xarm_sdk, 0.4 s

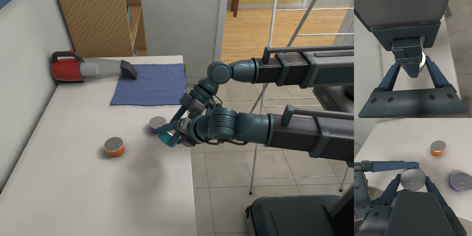R 701 -61 121, 62 39 -68, 21 -92 -34, 65. L 704 -57 119, 54 -49 -69, -76 6 -64, 65. Camera 685 460 696, -1 -72 -70, -100 3 -2
right.set_servo_cartesian([700.7, -61.2, 121.0, -153.5, -40.8, -5.2])
right.set_gripper_position(688)
left.set_servo_cartesian([703.5, -57.2, 119.0, -136.9, -20.0, -112.4])
left.set_gripper_position(687)

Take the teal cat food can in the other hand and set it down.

right.set_servo_cartesian([700.7, -60.4, 121.5, -153.5, -40.8, -5.2])
right.set_gripper_position(582)
left.set_servo_cartesian([703.4, -58.4, 118.6, -136.9, -20.0, -112.4])
left.set_gripper_position(847)
